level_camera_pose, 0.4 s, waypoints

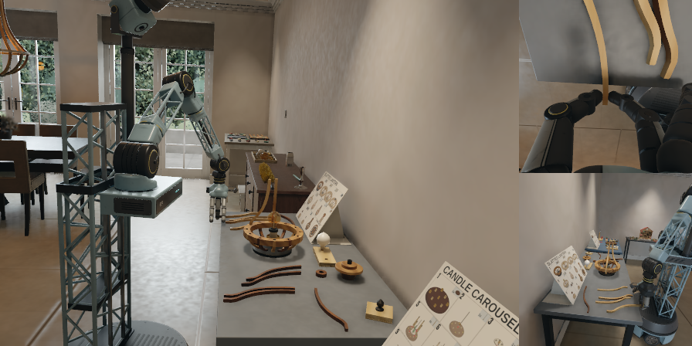R -188 659 2095, -1 100 0, 9 0 -100, 7, tips 0 -17 176, 30 124 157, 0 14 178, -30 121 160. Base. Camera 674, 1 20 98, 100 -5 0
R453665774499600500509500400007t500500500i500500500m500500500r500500500 B500500500

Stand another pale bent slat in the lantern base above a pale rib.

R453663774499600500509500400000t500502500i500493506m500497499r500499501
